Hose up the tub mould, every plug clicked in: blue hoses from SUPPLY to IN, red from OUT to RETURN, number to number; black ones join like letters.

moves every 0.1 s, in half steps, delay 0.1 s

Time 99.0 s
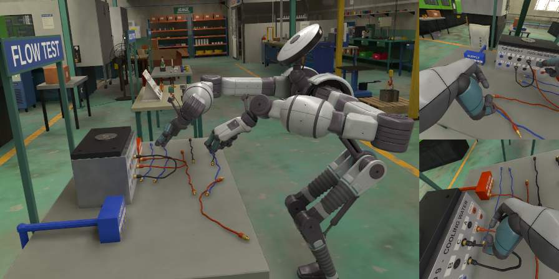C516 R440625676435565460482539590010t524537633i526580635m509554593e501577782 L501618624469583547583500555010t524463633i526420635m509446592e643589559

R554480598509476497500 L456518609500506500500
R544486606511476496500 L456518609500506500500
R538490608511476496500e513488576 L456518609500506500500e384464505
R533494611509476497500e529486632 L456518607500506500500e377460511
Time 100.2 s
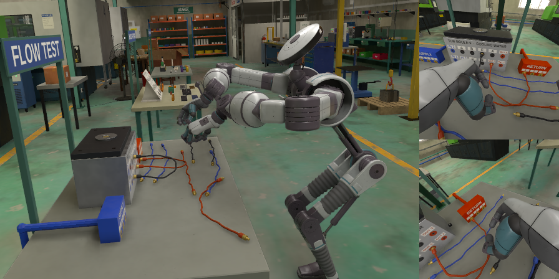C516 R464620740459575448440521577010t524537633i526580635m509554593e528570858 L476629690476583550590499544010t524463633i526420635m509446592e571573575

R534494609509476501500 L456518609498506501500e390494575
R534494609509478501500 L456518609501506502500e396496579
R534494609507478502500e623514604 L456518609501506502500
R534494609508476504500e631520597 L456516609501506502500
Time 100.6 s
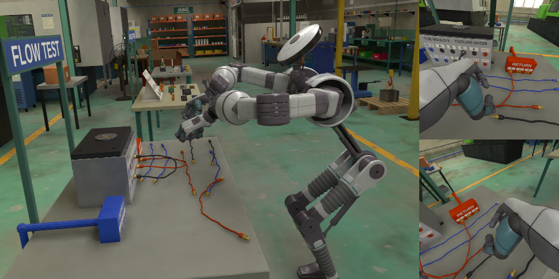C516 R471619762466578447428515568010t524537633i526580635m509554593e550573879 L467633713478583551592500540010t524463633i526420635m509446592e549572590

R535492611508476504500e637528587 L456518609500504500500
R535492611508476504500e642532577 L456516609500504500500
R534496609508476504500e642536567 L456520609500506500500
R534494609508476504500e643536556 L456518609501506502500
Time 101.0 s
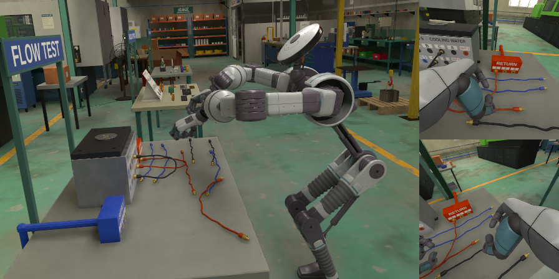C516 R479617784473580447418509556010t524537633i526580635m509554593e578579895 L459637735481583552593499536010t524463633i526420635m509446592e533572609

R532492609508476504500 L456518609501506502500
R533492611506478506500 L456518609501506502500
R533496607506478506500 L456518607501506502500
R532494597506478504500 L456520607500506500500
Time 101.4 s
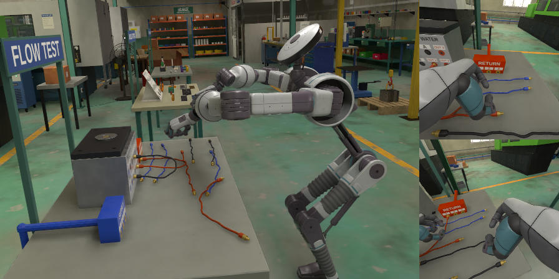C516 R485616806478582447410503543010t524537633i526580635m509554593e606586903 L450640757483583553595500532010t524463633i526420635m509446592e521576629

R527496582505482503500e591530508 L456520607501506502500e458518602
R518496561503486503500e564526502 L456522607501504502500e462518607
R511498539503492503500 L454528604501504502500e469522603
R504500520503496501500 L454532589501504502500
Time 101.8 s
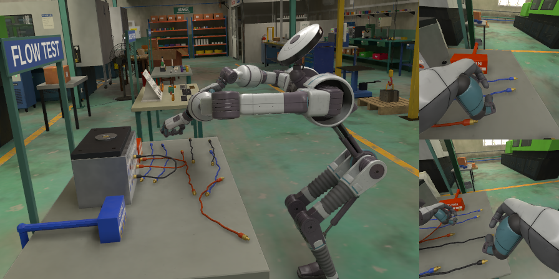C516 R490615819481583448406500534010t524537633i526580635m509554593e620591903 L442645779485583553596499528010t524463633i526420635m509446592e513580650

L456540570501504502500
R500500500 L462542544
L468538525
L477526508501500502500
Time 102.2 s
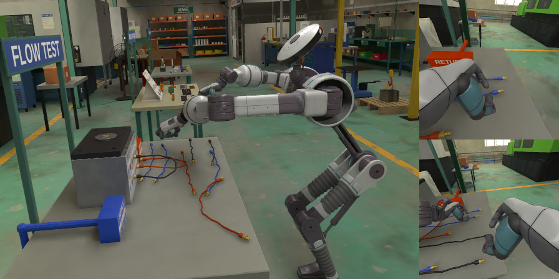C516 R490615820482584448406500533010t524537633i526580635m509554593e621591903 L434653790486583553597500526010t524463633i526420635m509446592e511586663

L487518500
hold
hold
hold
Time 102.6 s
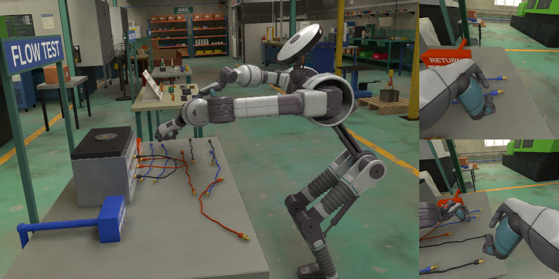C516 R490615820481584448406499533010t524537633i526580635m509554593e621591903 L433655790486583554597500526010t524463633i526420635m509446592e511587664

hold
L496510501
L494522500
L488536502500498500500
L485544501
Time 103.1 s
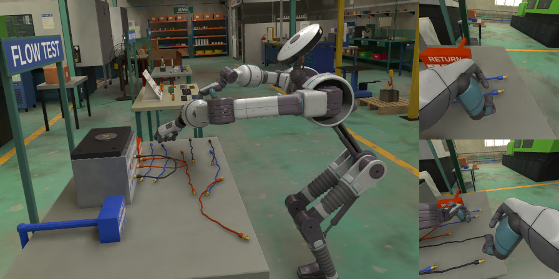C516 R490615820481584448406499533010t524537633i526580635m509554593e621591903 L431659790485583553596500527010t524463633i526420635m509446592e511590664

L484542503500498500500
L484534501
L488522502
L491514499
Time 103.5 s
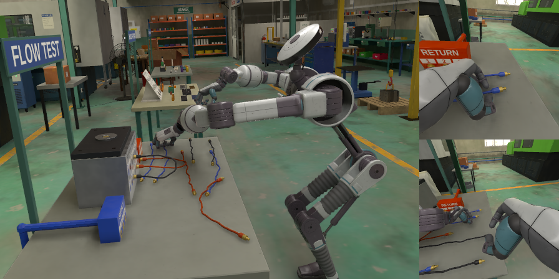C516 R490615820482584448406500533010t524537633i526580635m509554593e621591903 L428666791485583553596500527010t524463633i526420635m509446592e511595667

L496506499
hold
hold
hold
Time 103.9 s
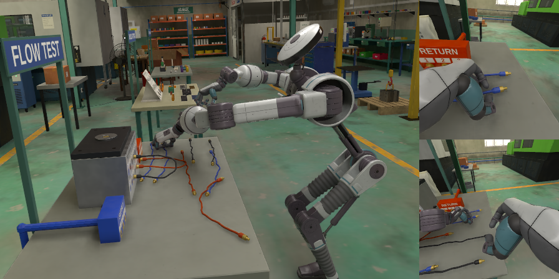C516 R490615820481584448406499533010t524537633i526580635m509554593e621591903 L428667791485583553596500527010t525463633i526420635m509446592e511595667

Lt499498500i500503500
L500504500t499496500i500505500
hold
Li500505500
Lt499498500i500505500
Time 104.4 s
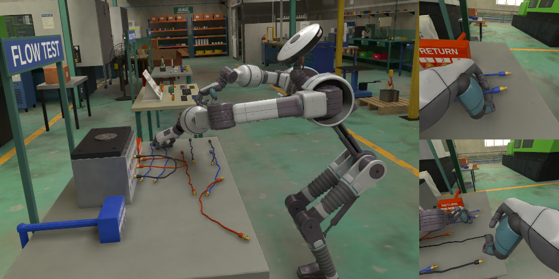C516 R490615820481584448406499533010t524537633i526580635m509554593e621591903 L428667791485583553596500527004t525459633i527425635m509446592e511595667

hold
Lt499497500i500505500
Li500505500
Lt499497501i500505500
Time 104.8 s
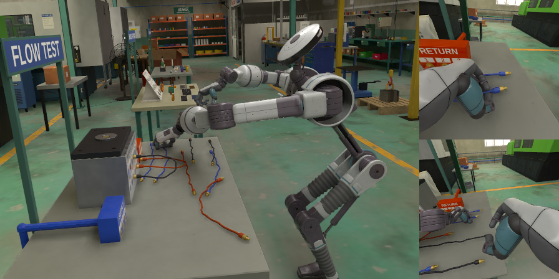C516 R490615820481584448406499533010t524537633i526580635m509554593e621591903 L428667791485583553596500527000t525457633i527431635m509446592e511595667

Lt499496501i500505500
Li501505499
Lt499500500i500501499
Lt500494497i502507496m500500499
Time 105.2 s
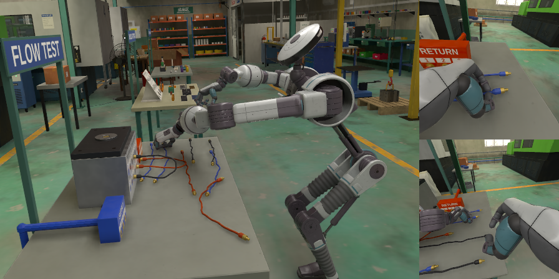C516 R490615820481584448406499533010t524537633i526580635m509554593e621591903 L428666791485583553596500527000t525456634i527433637m509446592e511595667

Lt501488494i503513492m500501496
Lt501483492i503517490
L498502501t501484492m500500496
L498494501m500500496
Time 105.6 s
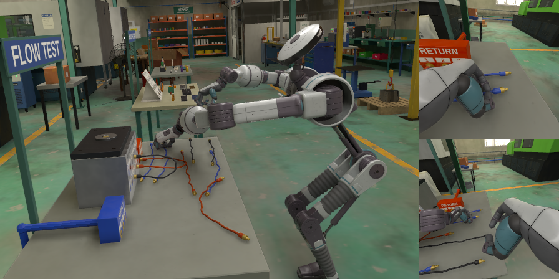C516 R490615820481584448406499533010t524537633i526580635m509554593e621591903 L428667791485583553596500527000t526454633i528435635m509446589e511595667

L498484501m500500496
L500466500m500500496
L500454500t500489495i501511493m500500496e499464496
L500446500t499493497i500507496m500500496
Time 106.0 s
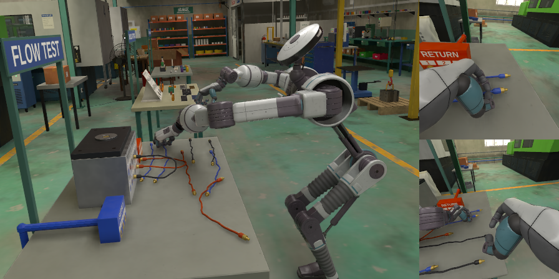C516 R490615820482584448406500533010t524537633i526580635m509554593e621591903 L428661791485583553596500527000t527455633i531435636m509446583e510591667

L503452501m500500496
L500464500i496507495m500499497
L500478500i501508495
Lt500492496m500498499
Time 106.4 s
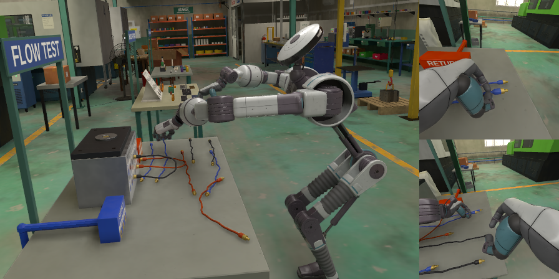C516 R490615820481584448406500533010t524537633i526580635m509554593e621591903 L428654791485583553596500527000t525455634i528435636m509445579e510586666

L500496500
hold
hold
hold
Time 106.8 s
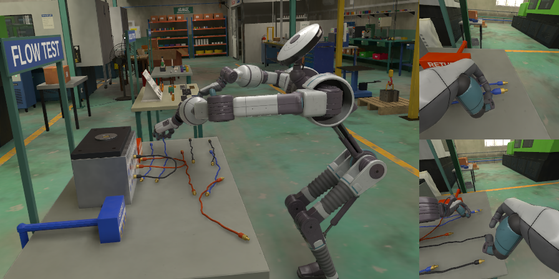C516 R490615820481584448406500533010t524537633i526580635m509554593e621591903 L428653791485583553596500527000t525455634i528435636m509444578e510586666

L502486499
L502470499
L502444499500498500500t500491496
L504424501t500492496
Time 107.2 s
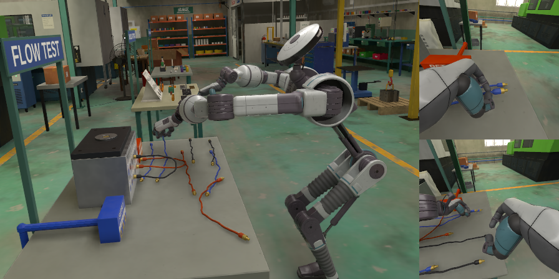C516 R490615820482584448406500533010t524537633i526580635m509554593e621591903 L428648791484583553596500528000t525455634i528435636m509444578e511583665

L506400500500498500500t500491496i502509495
L506386500t500492496i502508495
L506380500500498500500t500491496i502509495
L506378500t500490495i501510494e509426497
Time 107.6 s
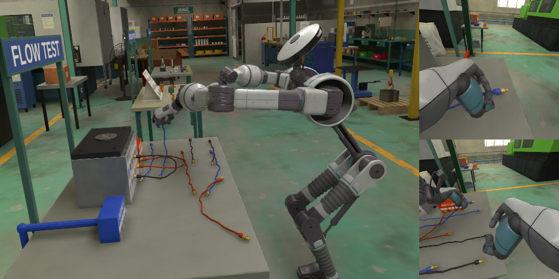C516 R490615820482584448406500533010t524537633i526580635m509554593e621591903 L429626791483583553596500529000t525455634i529435636m509444579e512572664

L508378499499498498500t500488494i501512493
L508378499t501486493i503513492
L506378500500498500500t501485492i503514491
L506380498500498500500t501483491i501516489
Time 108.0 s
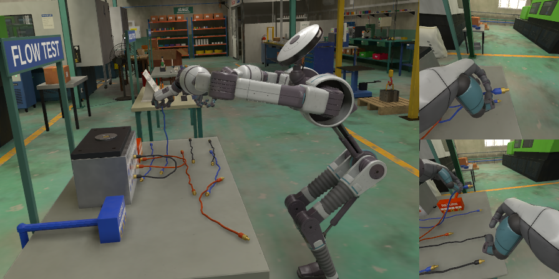C516 R490615820481584448406499533010t524537633i526580635m509554593e621591903 L430605791483583553595500530000t525454633i528435636m509444579e513561664

L506378498500498500500
L506378498
L506378500500498500500
L506380500
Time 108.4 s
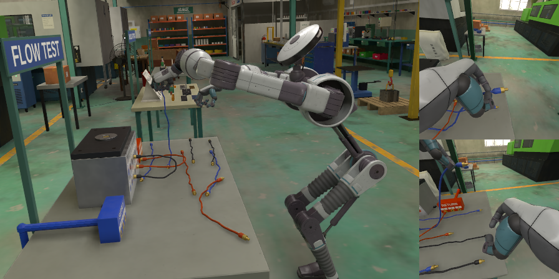C516 R490615820482584448406500533010t524537633i526580635m509554593e621591903 L431578790483583553595500532000t525453633i528435636m509444579e517547666

L507378502498498501500
L507380502e523438524
L506380500500498500500
L506378500500498500500
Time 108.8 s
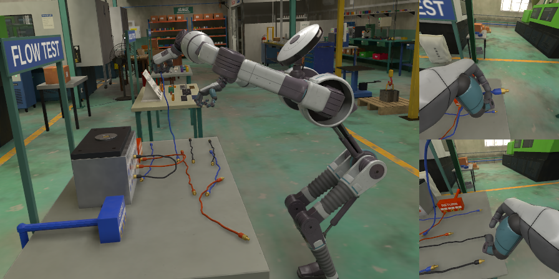C516 R490615820481584448406500533010t524537633i526580635m509554593e621591903 L433553790482583553594500533000t525454634i528435636m509444579e522535670

L508382497500496500500
L506386494
R500500500 L510406478
L513430458
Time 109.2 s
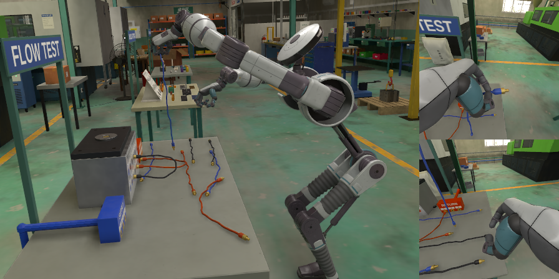C516 R490615820481584448406500533010t524537633i526580635m509554593e621591903 L434531788481583552594499534000t525454634i528435636m509444579e526526675

L518462429
L522486406
L523506391
L525516384500500500500
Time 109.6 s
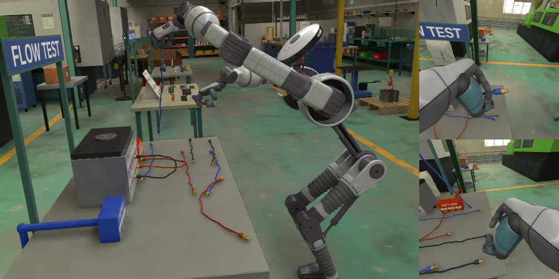C516 R490615820481584448406500533010t524537633i526580635m509554593e621591903 L438527772480583552594500535000t525454634i528435636m509444579e529525659

L527520384500498500500
L529520383499494498500e530512389
L529520383499488498500e535508398
L529520385499482498500e536510406
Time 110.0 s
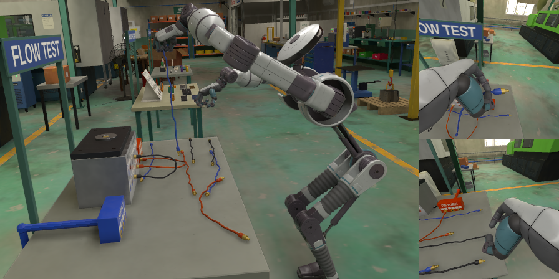C516 R490615820481584448406500533010t524537633i526580635m509554593e621591903 L443530748478582552592500539000t525454634i528435636m509444579e534528636

L529520385499476498500e523528418
L529520385499470498500e524528427
L529522385497464499500
L530520387497462499500
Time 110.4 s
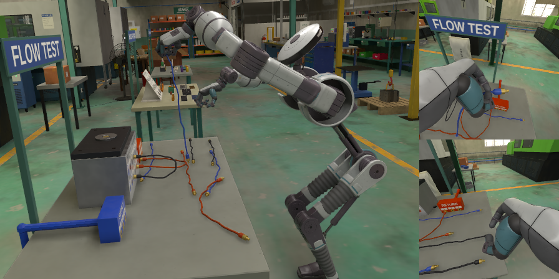C516 R490615820482584448406500533010t524537633i526580635m509554593e621591903 L449534725468582547583500556000t525454634i528435636m509444579e540532620

L532520386497462497500
L530518387499464496500
L528520387499464498500
L525524386497464499500
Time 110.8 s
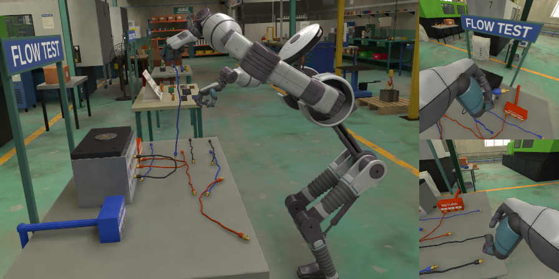C516 R490615820481584448406499533010t524537633i526580635m509554593e621591903 L454538702458582538566499575000t525454634i528435636m509444579e548534607

L524530389497464499500e542508450
L520540394499468498500e541514451
L511552399501474497500
L502564405501478497500
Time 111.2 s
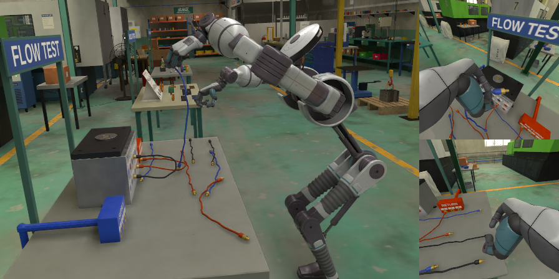C516 R490615820481584448406499533010t524537633i526580635m509554593e621591903 L458545680451582528549499587000t525454634i528435636m509444579e556538597

L497576408501482497500t501485492i503515491
L496582411502484499500t501487493i503512492
L496582413502484499500t501491496i502509495m500500499
L496576419502486499500t501492496i502508495e533542460
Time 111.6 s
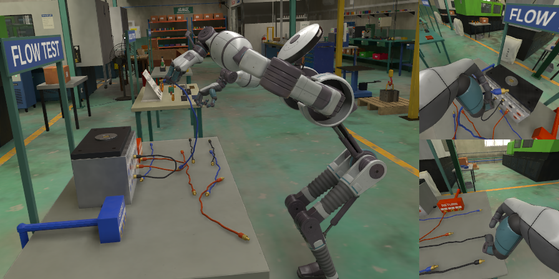C516 R490615820482584448406500533010t524537633i526580635m509554593e621591903 L457561662448582524538497592000t525454634i528435636m509444578e563548586

L498550448500490500500t501491495i502509494e525524473
L499520479500496500500t500492496i501508495
Lt500490495i501510494m500500501
Lt500492496i501508495
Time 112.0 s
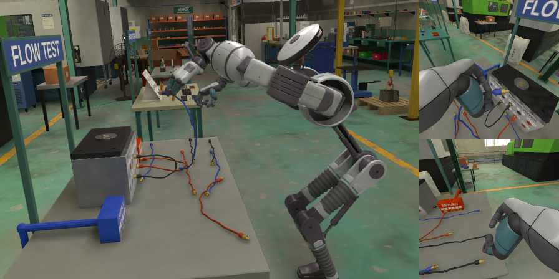C516 R490615820481584448406499533010t524537633i526580635m509554593e621591903 L457568655447582522534497594000t525454634i528435636m509444578e566552583

hold
hold
L497530465502494499500
L496562432503488501500
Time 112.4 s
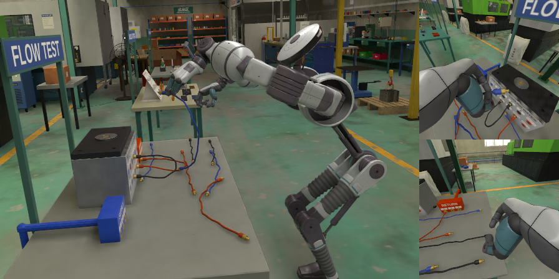C516 R490615820482584448406500533010t524537633i526580635m509554593e621591903 L456568655447582522534497594000t525454634i528435636m509444579e566551583

L495586409503486501500t501491496i502509495
L497584408504486501500i502508495
L496582411504484501500e540540468
L496580413503484501500t500492496
